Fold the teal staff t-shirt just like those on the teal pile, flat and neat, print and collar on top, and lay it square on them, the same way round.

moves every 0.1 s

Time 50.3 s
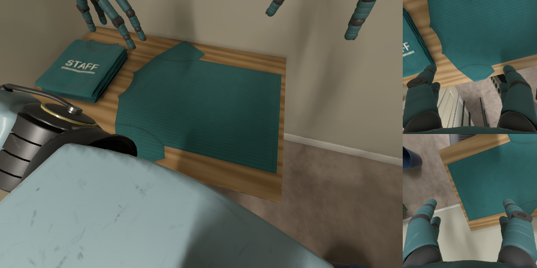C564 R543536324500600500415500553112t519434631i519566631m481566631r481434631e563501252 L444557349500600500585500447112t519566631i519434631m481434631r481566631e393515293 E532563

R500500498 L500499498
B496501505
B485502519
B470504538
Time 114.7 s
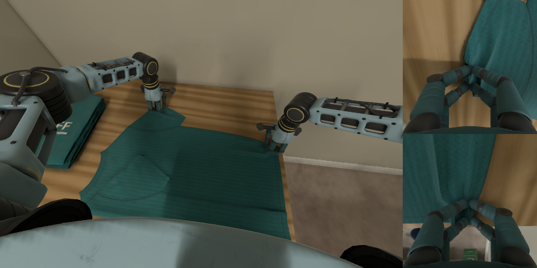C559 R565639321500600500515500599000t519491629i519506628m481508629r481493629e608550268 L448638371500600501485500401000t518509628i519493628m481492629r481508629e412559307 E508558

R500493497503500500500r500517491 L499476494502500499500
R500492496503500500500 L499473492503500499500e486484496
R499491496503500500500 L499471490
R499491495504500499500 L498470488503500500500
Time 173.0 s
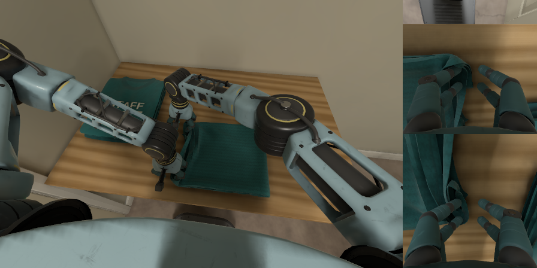C559 R476634343494600501401494515028t519478631i519522631m481522631r481478631e533562290 L468635294493600501401493515028t518522631i519478631m481478631r481522631e407542305 E508558

R491500500501500506500 L490500501501500505500e496507498
R491500500501500506500t500499500i500501500m500501500 L490500501501500506500t500501500i500499500m500499500e495507499
R490500500501500506500 L490500501501500506500e497507499
R490499500501500506500 L490499500501500506500e499502500
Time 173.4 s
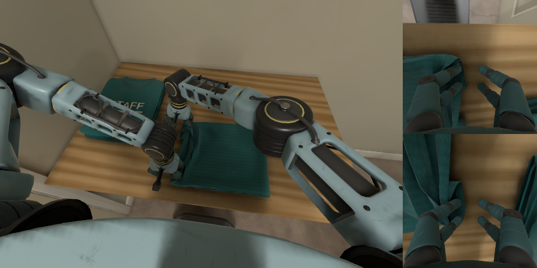C559 R473635343488599502402488515029t519478631i519522631m481522631r481478631e533563290 L465635295489599502402488515029t518523631i519477631m481477631r481523631e406544305 E508558

R490499500501500506500 L490500500501500506500
R491498500501500506500t500499500i500501500m500502500r500498500 L490498500501500506500t500501500i500499500m500499500r500502500
R492492500501500505500 L491492500501500505500
R492484500501500505500t500498500i500503500m500502500r500497500 L492484500501500505500t500502500i500498500m500498500r500503500
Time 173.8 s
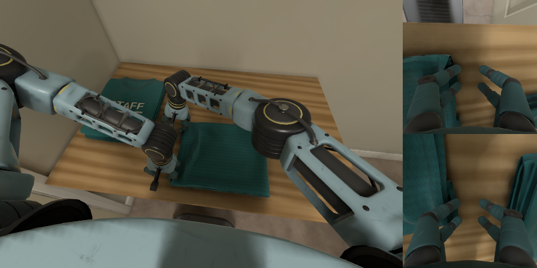C559 R469635344482598503403481515031t519476631i519523631m481524631r481477631e532563290 L461635295482598503403481515031t518524631i519477631m481477631r481524631e406544305 E508558

R493477500501500505500t500498500i500502500 L493478500501500505500t500502500i500498500m500498500
R495474499500500505500t500497500i500503500m500502500r500497500e507487506 L495475500501500505500t500503500i500497500m500497500r500502500
R501474498m500502500 L501474499t500502500
R507474497500500502500t500497500i500503500m500503500r500497500 L507475498t500502500i500497500m500497500r500502500
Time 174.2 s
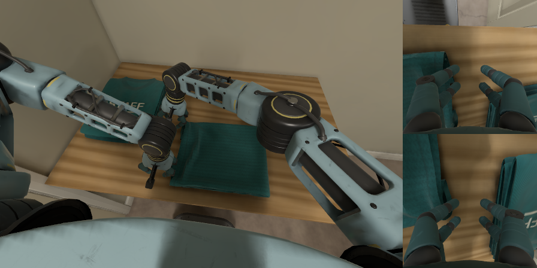C559 R467627344477597503404477515036t519474631i519526631m481526631r481474631e535560291 L460627295477597504404477515036t518527631i519474631m481474631r481526631e405540304 E508558

R513475497r500498500 L512475497r500502500
R515475497t500498500i500503500m500503500r500498500 L515476497t500502500i500497500m500497500r500503500
R516476496i500502500r500498500 L516476497t500502500i500498500
R515476496t500498500i500503500m500503500r500497500 L515476497t500503500i500497500m500497500r500503500
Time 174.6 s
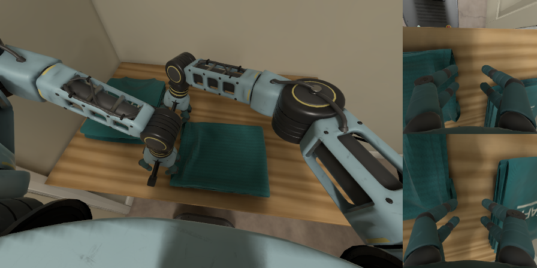C559 R471620344476597504404476515041t519471631i519529631m481529631r481472631e542555293 L463619295477597504404476515041t518528631i519471631m481471631r481528631e407536304 E508558

R515476496i500502500 L515476496i500498500e512486502
R515477497 L514477497
R512483498 L511484497
R507489498 L507491498
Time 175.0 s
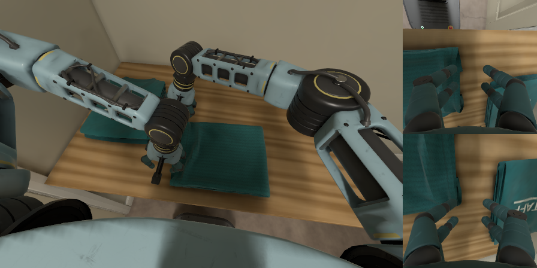C559 R475612343476597504404476514044t519470631i519530631m481530631r481470631e549551294 L467612294477597504404476515044t518530631i519470631m481470631r481530631e410532305 E508558

R503496498
hold
hold
B500499500
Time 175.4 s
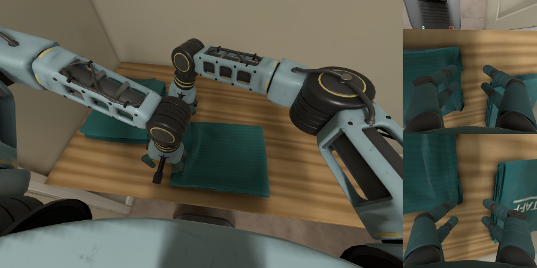C559 R475612343476597504404476514044t519470631i519530631m481530631r481469631e549551294 L468612294477597504404476515045t518530631i519470631m481469631r481530631e411532305 E508558

B501492500
B502480500
B504465500
B505452499
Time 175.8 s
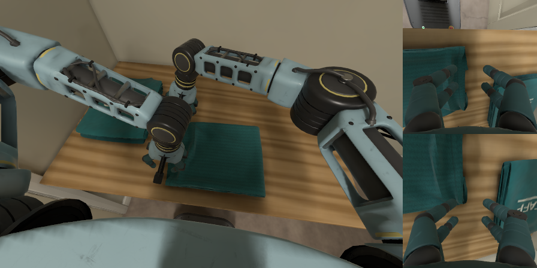C559 R477612343477597504404477515044t519470631i519530631m481530631r481469631e552551294 L469612294477597504404477515045t518530631i519470631m481469631r481530631e414532305 E508558

B506442499
B506436499
B506436500
B506439500
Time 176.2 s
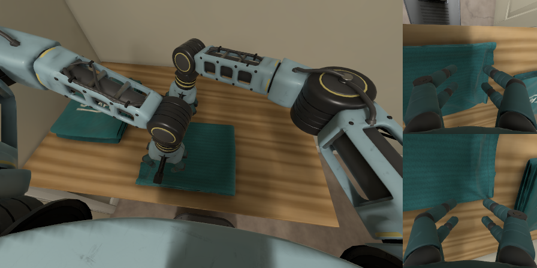C559 R476611343476597504404476514044t519470631i519530631m481530631r481469631e552551294 L468612294476597504404476515045t518530631i519470631m481469631r481530631e414532305 E508558

B505447500
B504457500
B503471500
B502485500
